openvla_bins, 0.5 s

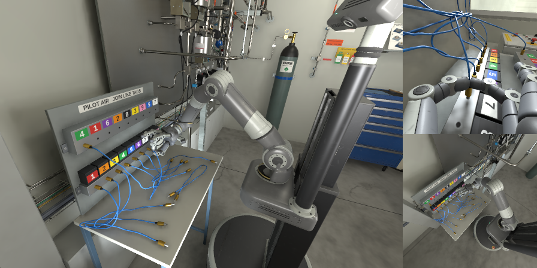R -248 84 925, -55 57 -61, -4 -75 -66, 0, tips 0 -12 159, 30 94 176, 0 8 161, -30 94 176. Camera 1353, 6 -89 -45

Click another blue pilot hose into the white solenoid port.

128 126 129 128 128 128 0 128 129 127 128 128 128 128 127 127 128 128 128
